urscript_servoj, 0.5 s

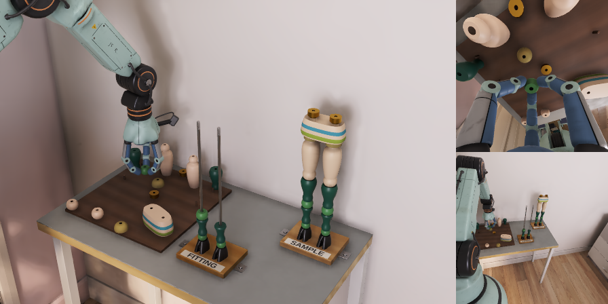R joints 3 47 90 0 36 137, 540 -27 821, 0 0 -100, -76 -65 0, 21, tips 0 -19 146, 15 9 146, -16 9 146. Torso joints 291. Camera -302 -1070 1620, 65 58 -50, 66 -75 -1
servoj([0.0474, 0.8191, 1.5669, 0.0074, 0.6310, 2.3834])
rq_move(218)
set_thumb([0.000, -0.019, 0.146])
set_index([0.015, 0.009, 0.146])
set_middle([-0.016, 0.009, 0.146])
set_torso([0.291])

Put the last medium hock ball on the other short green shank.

servoj([0.1986, 0.6400, 1.6130, 0.0322, 0.7668, 2.2233])
rq_move(244)
set_thumb([0.000, -0.007, 0.141])
set_index([0.001, 0.000, 0.138])
set_middle([-0.001, 0.000, 0.137])
